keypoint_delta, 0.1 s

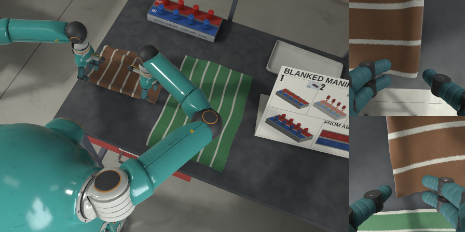R -49 1069 608, -1 100 0, 38 0 93, 38, tips 0 -28 146, 12 27 147, -12 27 146. L -287 1073 694, 0 100 -1, -37 -1 -93, 40, tips 0 29 146, 12 -28 146, -12 -28 147. Base. Camera 1119, 4 90 43, 100 -4 0

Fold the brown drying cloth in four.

R501515494497500494501500503t500499500i500501500m500501500 L496514494497500496501500505t500501500i500500499m500500500
